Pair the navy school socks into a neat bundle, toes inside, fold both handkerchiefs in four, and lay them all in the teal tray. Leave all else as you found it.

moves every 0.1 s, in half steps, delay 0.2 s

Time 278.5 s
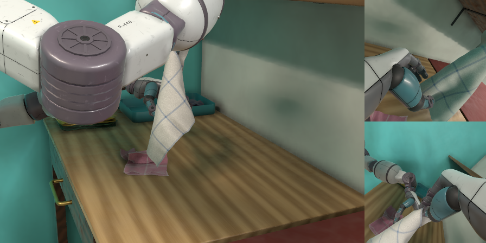C518 R492545544491595530463469588000t518549653i529560654m507561655e463536412 L490596559522543412403500476050t521477653i530407654m506407654e344608589

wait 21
Lt500498500i500502500m500502500
L499500497t500496500i500505500m500504500
L497502497
L498502495t500496500i500505500m500504500
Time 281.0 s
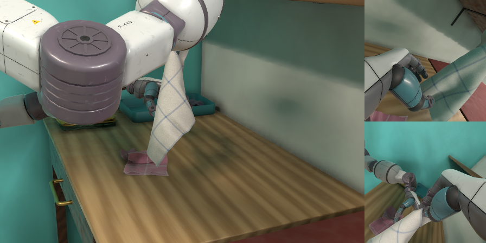C518 R492545544491595530463469588000t518549653i529560654m507561655e463536412 L490596559522543412403500476049t521477653i530407654m506407654e344608589

Li500504500m500504500
L499500496t500497500i500504500m500504500
Lt500497500i500504500m500504500
Lt500497500i500504500m500504500
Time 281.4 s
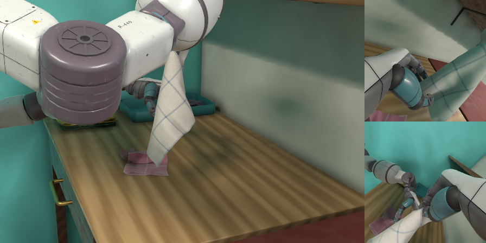C518 R492545544491595530463469588000t518549653i529560654m507561655e463536412 L489596558522543412403500476039t522472653i530414654m506413654e343608589

Lt500497500i500505500m500504500
Lt500497500i500505500m500504500
Lt500496500i500505500m500504500
Li500505500m500504500
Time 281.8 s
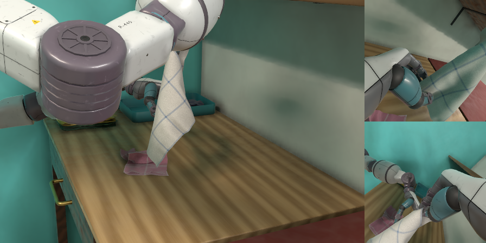C518 R492545544491595530463469588000t518549653i529560654m507561655e463536412 L489597558522543412403500476030t522469653i530419655m506418654e343608588

Lt499496500i500505500m500504500
Lt499496500i500505500m500504500
Lt500496500i500505500m500504500
Lt500496500i500505500m500504500
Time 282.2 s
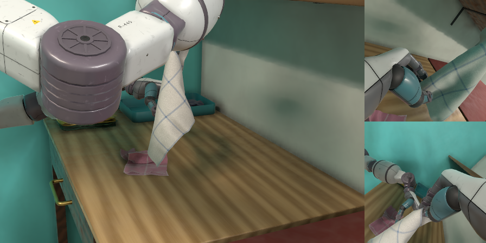C518 R492545544491595530463469588000t518549653i529560654m507561655e463536412 L489597558522543412403500476020t522465653i530426655m506423654e343608589

Lt500496500i500505500m500504500
Lt500496500i500506500m500504500
Lt500496500i500506500m500504500
Lt500496500i500506499m500504500
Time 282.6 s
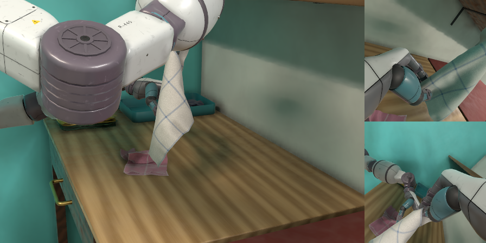C518 R492545544491595530463469588000t518549653i529560654m507561655e463536412 L489597558522543412403500476011t521461653i530431655m506427654e343608589

Lt500496500m500504500
Lt500496500m500504500
Lt500495500m500504500
Lt500494500m500505500
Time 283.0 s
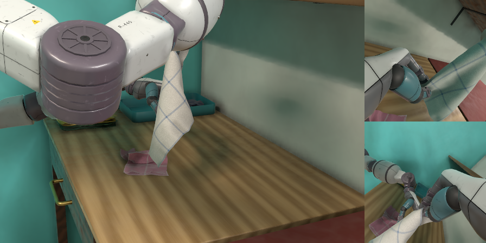C518 R492545544491595530463469588000t518549653i529560654m507561655e463536412 L489597558522543412403500476000t521456653i530437655m506433654e343608589

Lt500493499
Lt501491497i499506498m500502499
Lt503477491i499517493m500506496
Lt505464484i498526488m501510494
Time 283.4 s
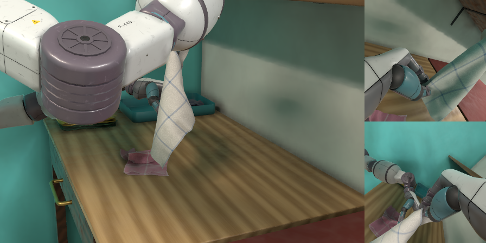C518 R492545544491595530463469588000t518549653i529560654m507561655e463536412 L489597558522543412403500476000t521454654i530436655m506438655e343608589

Lt505461482i498528487m501511494
hold
hold
hold
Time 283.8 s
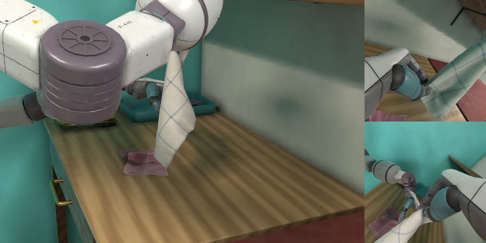C518 R492545544491595530463469588000t518549653i529560654m507561655e463536412 L489597558522543412403500476000t521452653i531438655m506439654e343608589

hold
hold
hold
hold
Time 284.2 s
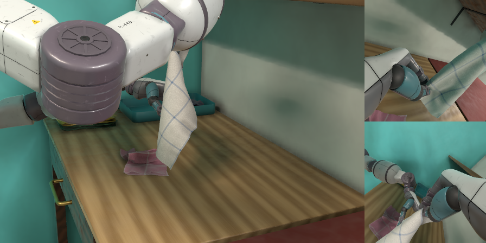C518 R492545544491595530463469588000t518549653i529560654m507561655e463536412 L489596558522543412403500476000t520452653i530438655m505440653e343608589

hold
hold
hold
hold
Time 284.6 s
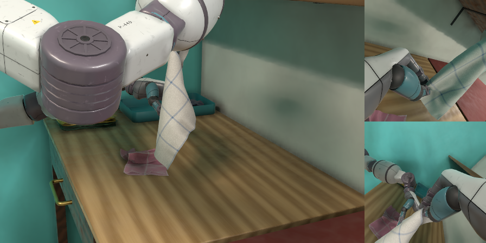C518 R492545544491595530463469588000t518549653i529560654m507561655e463536412 L489596558522543412403500476000t520452653i530438655m505440653e343608589

hold
hold
hold
hold
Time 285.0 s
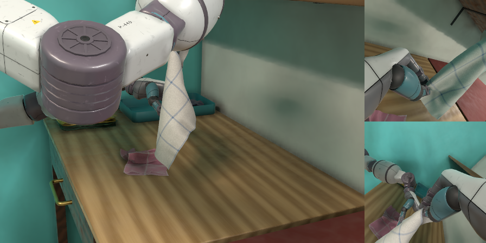C518 R492545544491595530463469588000t518549653i529560654m507562655e463536412 L489596558522543412403500476000t520452653i530438655m505440653e343608589

hold
hold
hold
hold
hold
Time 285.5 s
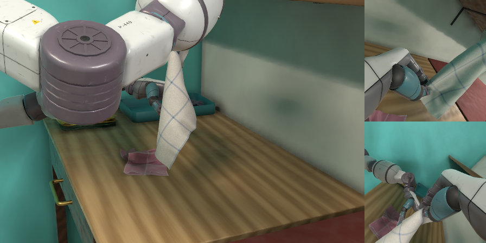C518 R492545544491595530463469588000t518549653i529560654m507562655e463536412 L489597558522543412403500476000t520452653i530438655m505440653e343608589

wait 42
R503498467499502496500 L490484492513498498500
R504500434501504490500 L478470484524494498500
R503500410503506486500 L472456478533492496500
R499506411503506486500 L472458471533494496500
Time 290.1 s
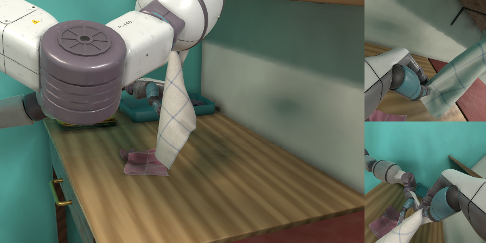C518 R492545544491595530463469588000t518549653i529560654m507562655e462536411 L489597558522543412403500476000t520452653i530438655m505440653e343608589

R501510416502506488500e452484418 L475458473533494496500
R503518423502506488500 L477462473532494498500
R502522425500506487500 L479462474532494498500
R500528424500506487500 L479464470533494496500
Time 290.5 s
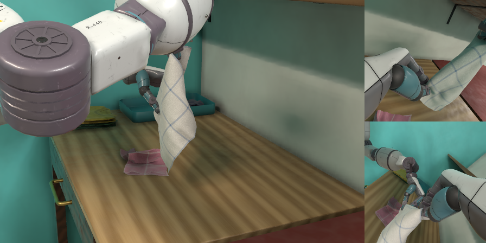C518 R493546526503595532464471589000t518549653i529560654m507562655e453534394 L484588553527562427404509472000t520452653i530438655m505440653e341608589

R499528423500506487500 L477464467533494496500e515500505
R500532424502506488500 L479464463533492496500e520494522
R499540428502506488500 L481468464532492498500e525492519
R498544432503506486500 L481470462531494496500e528496497
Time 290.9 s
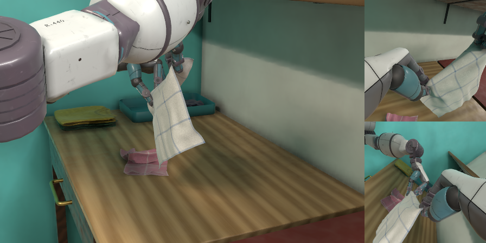C518 R494550513511594532466473590000t519549653i529560654m507562655e442531379 L480582549531575442406517471000t520452653i530438655m505440653e343608588

R497550434501508485500 L482474460532494498500e531498483
R497554434501508485500 L481478458532494498500e540494499
R497552435501508485500 L484472454533494496500e552484515
R495556439500506487500 L484480459530494498500e549486510
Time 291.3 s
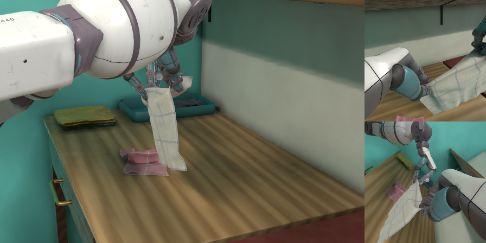C518 R494560498522592533468475591000t519550653i530560654m507562655e430527366 L476576541536586464408526470000t520452653i530438655m505440653e348608588

R499536460 L491484476520496498500
hold
R506504494498502499500 L498500506
hold
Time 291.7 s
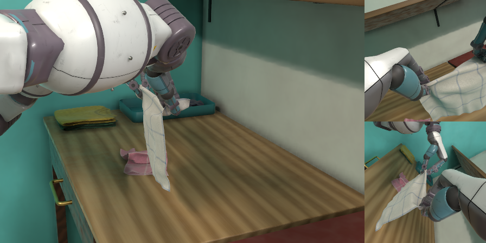C518 R492569487531589533469476592000t519550653i530561654m507563656e420521357 L473572533539590483410534472000t520452653i530437655m505440653e356606588

hold
hold
hold
hold
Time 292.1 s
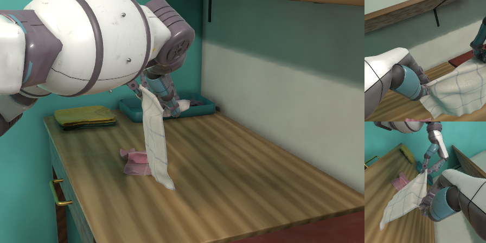C518 R493569488531589533469476592000t519550653i530561654m507563656e420521357 L473572533539590483410534472000t520452653i530437655m505440653e357606588

hold
L499500508
hold
hold
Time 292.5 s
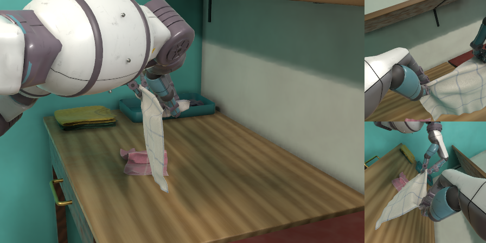C518 R493569487531589533469476592000t519550653i530561654m507563656e420521357 L473572533539590483410534473000t520452653i530437655m505440653e357606588

hold
hold
hold
hold
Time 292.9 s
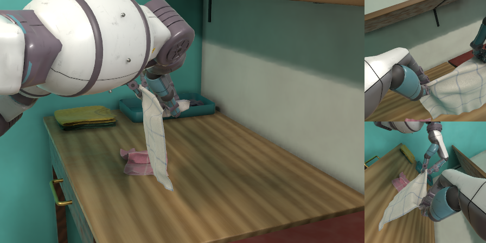C518 R493569487531589533469476592000t519550653i530561654m507563656e420521357 L473572533539590483410534473000t520452653i530437655m505440653e357606588

hold
hold
hold
hold
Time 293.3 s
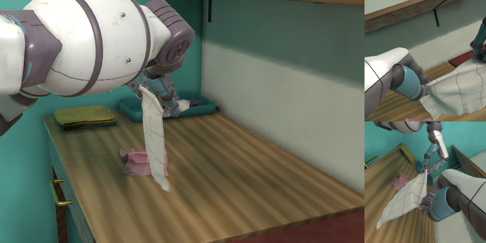C518 R493569487531589533469476592000t519550653i530561654m507563656e420521357 L473572533539590483410534473000t520452653i530437655m505440653e357606588

hold
hold
hold
R540502507 L533500520
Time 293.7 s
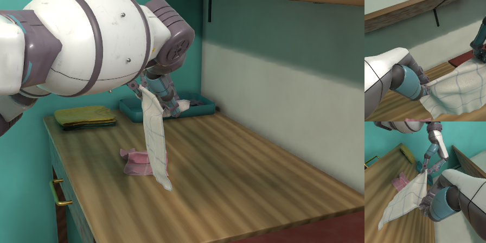C518 R493569487531589533469476592000t519550653i530561654m507563656e420521357 L473572533539591483410534473000t520452653i530437655m505440653e357606588

R573504521 L569502532
R597506533e560554559 L592506540
R598510533 L594508540e555472538
R594508534 L590508539e555468544
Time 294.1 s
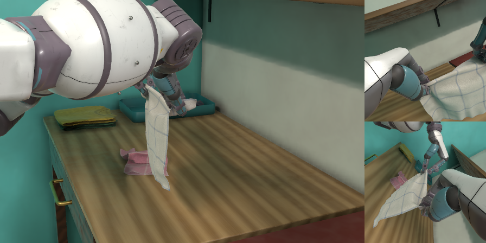C518 R498569489531589533469476592000t519550653i530561654m507563656e424526361 L479572535539590483410534473000t520452653i530437655m505440653e361604588

R590510535 L586508540e553462550
R588512534 L586512540e546466539
R588518534 L588516540
R588530532 L586528540
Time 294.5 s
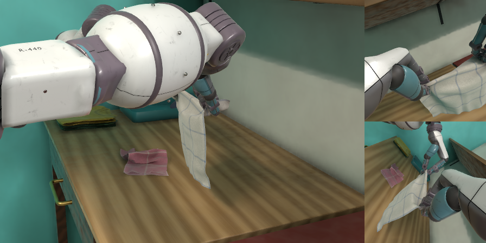C518 R516571497530589533469476592000t518550653i530561654m507563656e436535374 L497574542538591484410533473000t520452653i530437655m505440653e372599595

R582540532 L579538535
R560556522 L556554528
R532570513 L530568519501500498500
R497568497e487520500 L495570502e466516501
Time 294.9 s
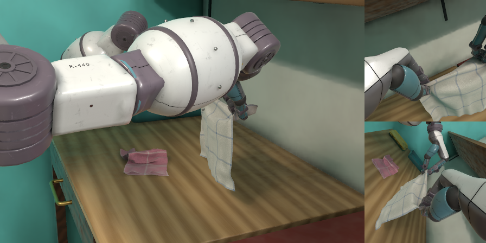C518 R531575503530589533469476592000t518550653i530561654m507563656e445542388 L512578547538591483410533473000t520452653i530437655m505440653e380594598

R474556485499500496500 L472556490503498499500
R459548478 L456548485502498501500
R456552479499500496500 L455550485
R456552481 L456552487501498503500
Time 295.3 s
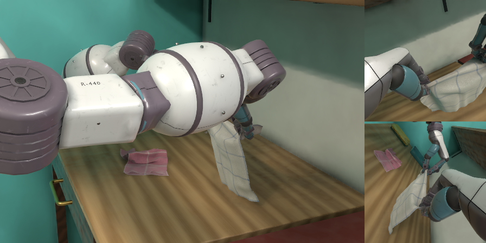C518 R535588504531589533469476592000t518550653i530561654m507563656e445547391 L516591549539591485410534473000t520452653i530437655m505440653e375596597

R458550481499500497500 L456550487501498503500
R458550480 L455550485503498503500e446528471
R456548479499498497500 L455550485504498501500
R455548476 L453548482504498501500
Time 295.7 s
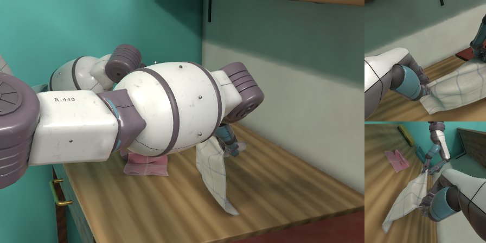C518 R527597501533588533469477592000t518550653i530561654m507563656e437549385 L508600546538591486410533472000t520452653i530437655m505440653e366601594

R455546476501498498500e466500469 L455546485
R455548478 L453546484501498503500
R455546478501500498500 L452548486501496503500
R453544478499500497500 L451544483503496503500
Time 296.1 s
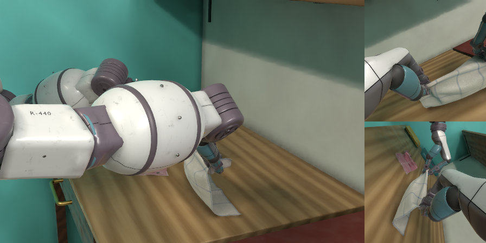C518 R518606497534588533468478592000t518550653i530561654m507563656e431551379 L499609542538592489410533472000t520452653i530437655m505440653e355606589

R451542477499498497500 L450542481
R450538474499498497500 L448538480503498503500e450510491
R451536477 L447538482
R467522485501500498500 L465522490
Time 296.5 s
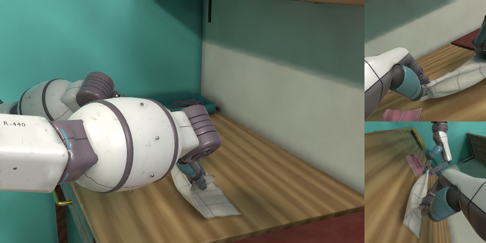C518 R507616493535587534466478592000t518550653i530561654m507563656e424551374 L489618538537593492410533470000t520452653i530437655m505440653e345609585

hold
hold
hold
hold
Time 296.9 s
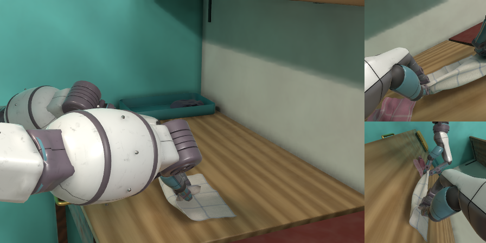C518 R500620490536587535465478591000t518550653i530561654m507563656e419550370 L481622535536593493410532470000t520452653i530437655m505440653e339610584

hold
R519506500495502509500 L511506504505500498500
R537510504492502516500 L526512505508502494500
R549514506491502520500 L536518506509502492500
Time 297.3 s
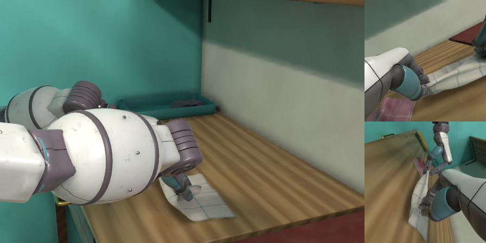C518 R500620490535587535465478591000t518550653i530561654m507563656e419550370 L482623535536593493410532470000t520452653i530437655m505440653e339610584

R548518508490502522500e548510546 L535518508509502492500
R546518507490502522500 L533518507509502492500
R544518508489502520500 L531516508509504492500
R541522510488502521500 L530522510507504492500
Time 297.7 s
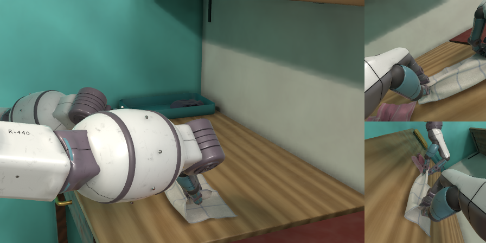C518 R507623491525592530469478593000t518550653i530561654m507563656e426553377 L488625535540592498412538473000t520452653i530437655m505440653e342610583

R541524510488502521500 L530524510507502492500e514498509
R539528509490504522500 L528528510507502492500e519492524
R533530509491504520500 L522528510509502492500e524488536
R521520505494502513500 L514520509e515490530
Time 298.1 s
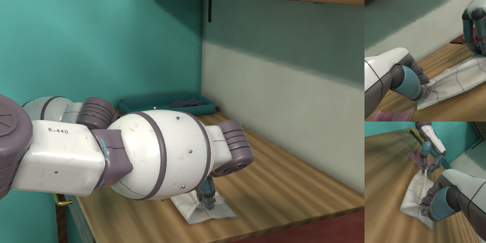C518 R515627492511596524473479594000t518550653i530561654m507563656e435556388 L494629536545589503413544477000t520452653i530437655m505440653e345609583

Le506496515
hold
hold
hold
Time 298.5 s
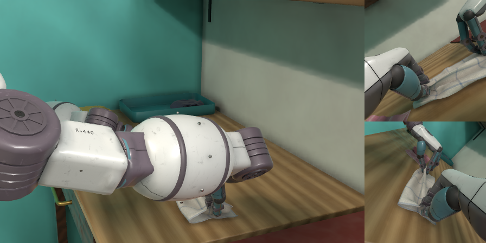C518 R519632494502598521476480595000t518550653i530561654m507563656e440558395 L497632537548588506415548479000t520452653i530438655m505440653e349608587

hold
L502502507t505467485i499522489m501507496
L502498505t503487494i500502498m501493499
L502496505t502511499i500484500m501478502
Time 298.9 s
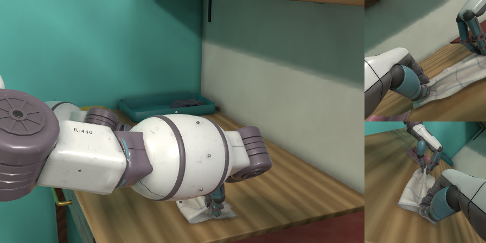C518 R518631493502598521476480595000t518550653i530561654m507563656e440557395 L497632537548587506415548479000t520452653i530438655m505440653e349608587

L502498505t501521501i500478500m501482501
L504500506t500525502i500479499m500481501
L505498504t500513501i500489499m500490500
L506496502t500503500i500497500
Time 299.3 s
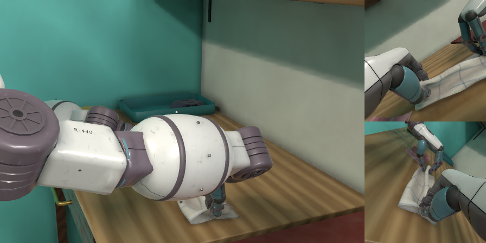C518 R519631493503598521476481595000t518550653i530561654m507563656e440557395 L498631538548587506415548479017t522460652i530423655m506422654e349608587

L504496501m500499500
L504496501i500501500
L504496501
L504496501
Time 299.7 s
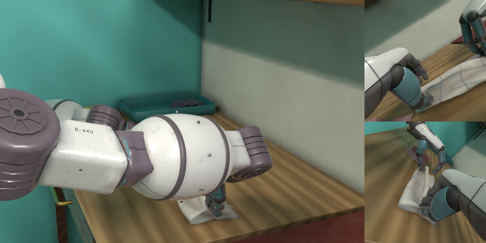C518 R519631493502598520476481595000t518550653i530561654m507563656e440557395 L499631538548588506415548479039t521472653i530412655m506412654e350607588

L504496501
L504496501
L504496499
hold
